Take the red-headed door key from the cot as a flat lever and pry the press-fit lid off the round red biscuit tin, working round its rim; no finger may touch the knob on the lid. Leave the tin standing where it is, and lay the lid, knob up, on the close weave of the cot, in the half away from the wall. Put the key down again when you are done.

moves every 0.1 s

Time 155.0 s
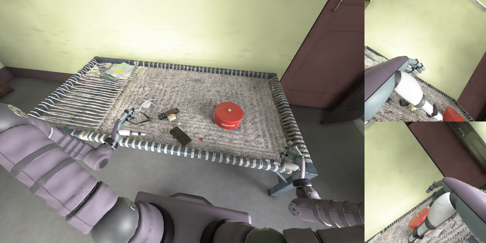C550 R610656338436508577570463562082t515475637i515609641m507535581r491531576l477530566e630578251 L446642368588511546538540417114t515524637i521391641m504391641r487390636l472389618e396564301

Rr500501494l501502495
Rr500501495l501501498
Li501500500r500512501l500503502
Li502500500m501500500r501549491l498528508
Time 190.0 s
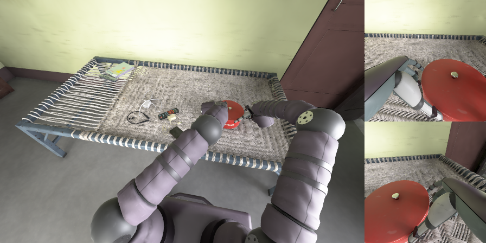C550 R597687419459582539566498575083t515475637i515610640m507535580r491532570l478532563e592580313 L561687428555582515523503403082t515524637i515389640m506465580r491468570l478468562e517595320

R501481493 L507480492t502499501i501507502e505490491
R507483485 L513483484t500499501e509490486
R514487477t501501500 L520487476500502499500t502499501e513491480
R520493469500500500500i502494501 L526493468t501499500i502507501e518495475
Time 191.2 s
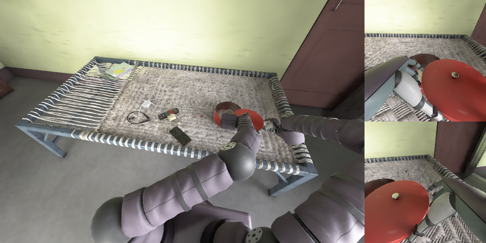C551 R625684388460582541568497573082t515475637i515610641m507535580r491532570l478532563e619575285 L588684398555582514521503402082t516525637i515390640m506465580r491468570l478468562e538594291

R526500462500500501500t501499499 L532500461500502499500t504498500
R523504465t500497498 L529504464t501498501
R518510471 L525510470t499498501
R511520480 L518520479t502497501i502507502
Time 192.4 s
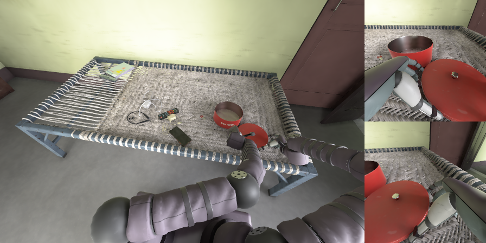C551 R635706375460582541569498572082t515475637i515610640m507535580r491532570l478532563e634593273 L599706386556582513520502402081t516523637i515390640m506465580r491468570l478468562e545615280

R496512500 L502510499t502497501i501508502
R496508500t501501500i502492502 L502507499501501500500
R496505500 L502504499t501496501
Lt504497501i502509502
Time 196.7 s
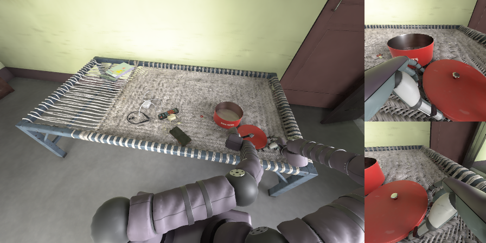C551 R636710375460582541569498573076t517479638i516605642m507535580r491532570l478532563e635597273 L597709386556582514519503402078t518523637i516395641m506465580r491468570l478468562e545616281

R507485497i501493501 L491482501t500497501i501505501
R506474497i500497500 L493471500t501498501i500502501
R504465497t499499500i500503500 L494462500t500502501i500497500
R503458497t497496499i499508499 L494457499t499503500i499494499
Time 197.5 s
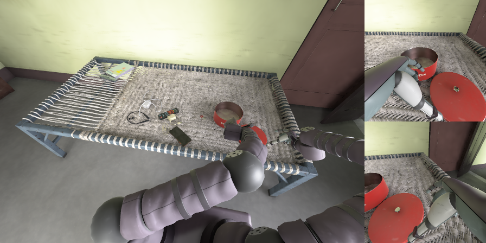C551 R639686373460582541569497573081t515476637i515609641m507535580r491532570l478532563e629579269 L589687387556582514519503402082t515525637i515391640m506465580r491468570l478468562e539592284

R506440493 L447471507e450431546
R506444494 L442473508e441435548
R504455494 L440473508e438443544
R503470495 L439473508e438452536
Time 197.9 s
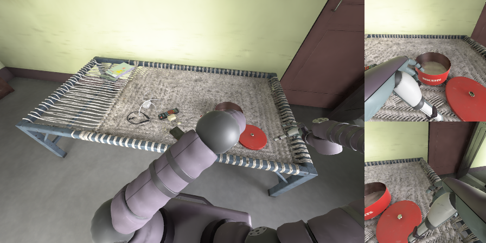C550 R637668373460582541568498573081t515476637i515609641m507535580r491532570l478532563e618565267 L566677391556582514520503402082t515525637i515391640m506465580r491468570l478468562e518569300

R501483497 L439473508e439459529
L438474509e440464524
L439475509e441468519
L445477508e448474514
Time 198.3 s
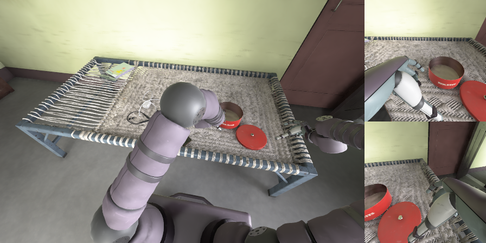C550 R637665372459582541568498573081t515476637i515609641m507535580r491532570l478532563e617562266 L547669394556582514519503402082t515525637i515391640m506465580r491468570l478468562e499556309

L456482506e458481509
L471488504e473489505
L484493502e486495502
Le495498501
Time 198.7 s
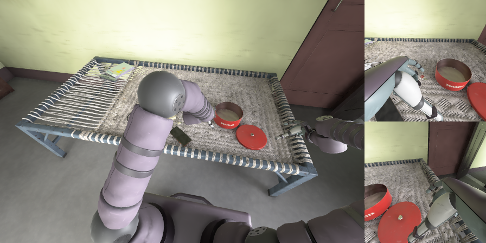C550 R637665372459582541568498573081t515476637i515609641m507535580r491532570l478532563e617562266 L538665396556582514519503402082t515525637i515391640m506465580r491468570l478468562e488551311

hold
hold
hold
hold
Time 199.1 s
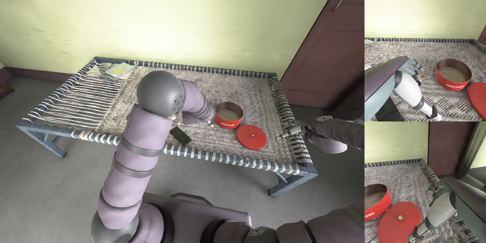C550 R637665372459582541568498573081t515476637i515609641m507535580r491532570l478532563e617562266 L537665396556582513519503402082t515525637i515391640m506465580r491468570l478468562e487551311

hold
hold
hold
hold
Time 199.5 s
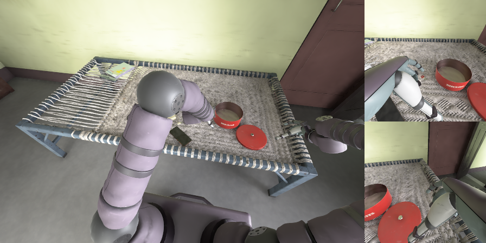C550 R637665372459582541568498573081t515476637i515609641m507535580r491532570l478532563e617562266 L537665396556582513519503402082t515525637i515391640m506465580r491468570l478468562e487551311

hold
hold
hold
hold
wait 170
done
